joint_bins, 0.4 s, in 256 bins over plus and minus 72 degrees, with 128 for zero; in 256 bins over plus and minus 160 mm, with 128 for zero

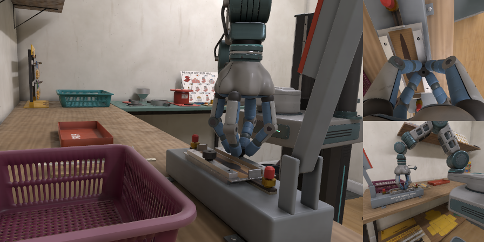R joints 13 -62 23 106 0 51 -68, 468 253 100, 0 0 -100, -46 89 0, 18, tips 0 -18 157, 18 0 157, 0 19 157, -19 0 156. Torso joints 532. Camera 871 664 230, -54 -83 -15, -84 54 3

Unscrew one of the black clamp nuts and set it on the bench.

132 123 129 126 127 128 49 4 128 128 128 128 128 128 128 128 128 128 128 128 128
